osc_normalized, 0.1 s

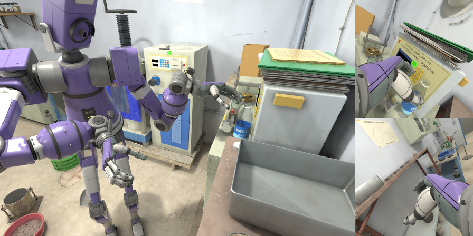R 433 139 49, 54 77 -35, 82 -56 4, 78, tips 15 0 125, 21 93 126, 4 93 125, -12 94 122. L 359 532 171, 84 37 -40, 36 -93 -10, 70, tips 15 -4 125, 21 -90 125, 4 -89 125, -12 -90 122. Camera 843 115 442, -81 32 -49, 37 93 -1

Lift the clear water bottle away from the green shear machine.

[0.000, 0.019, -0.064, 0.055, -0.022, -0.021, -0.61, 0.000, 0.000, 0.000, 0.000, 0.000, 0.000, 0.000, 0.000, 0.000, 0.000, 0.000, 0.000, 0.008, 0.008, -0.062, -0.020, -0.040, 0.068, -0.46, 0.000, 0.000, 0.000, 0.000, 0.000, 0.000, 0.000, 0.000, 0.000, 0.000, 0.000, 0.000]
